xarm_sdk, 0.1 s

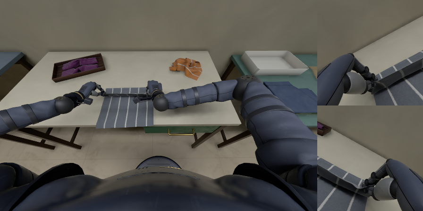R 539 59 910, 40 26 -88, 90 6 43, 0, tips 15 40 125, 25 45 124, 6 51 127, -10 43 56, -22 42 51. L 530 336 909, 41 -23 -88, -91 1 -42, 0, tips 14 -41 125, 24 -46 124, 7 -48 126, -10 -43 56, -22 -42 51. Base. Head 0 57. Camera 120 0 1403, 54 0 -84, 0 -100 0
right.set_servo_cartesian([539.0, 58.7, 909.5, 154.2, -11.9, 99.6])
right.set_gripper_position(0)
right.move_thumb(15.0, 39.7, 125.3)
right.move_index(25.2, 45.5, 124.1)
right.move_middle(6.2, 50.9, 126.8)
right.move_ring(-10.5, 43.2, 55.5)
right.move_little(-22.1, 42.1, 50.9)
left.set_servo_cartesian([530.3, 336.4, 908.7, -154.5, -12.0, -96.3])
left.set_gripper_position(0)
left.move_thumb(14.3, -41.2, 125.1)
left.move_index(23.6, -46.2, 124.3)
left.move_middle(6.8, -48.4, 125.7)
left.move_ring(-10.1, -43.2, 55.8)
left.move_little(-22.0, -42.2, 51.1)
base.move(0.0, 0.0, 0.0)
head.move(0.0, 57.3)

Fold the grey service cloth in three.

right.set_servo_cartesian([528.8, 57.9, 892.7, 151.6, -12.0, 99.6])
right.move_thumb(18.9, 72.0, 109.9)
right.move_index(18.4, 33.4, 118.2)
right.move_middle(4.4, 34.1, 116.6)
right.move_ring(-10.7, 43.5, 55.3)
right.move_little(-21.4, 41.1, 51.6)
left.set_servo_cartesian([521.2, 335.5, 892.9, -151.4, -12.2, -96.5])
left.set_gripper_position(2)
left.move_thumb(18.5, -72.7, 109.8)
left.move_index(18.9, -34.4, 118.7)
left.move_middle(4.4, -33.6, 117.1)
left.move_ring(-10.0, -42.7, 55.7)
left.move_little(-21.5, -41.6, 51.3)
base.move(-0.1, 0.0, 0.0)
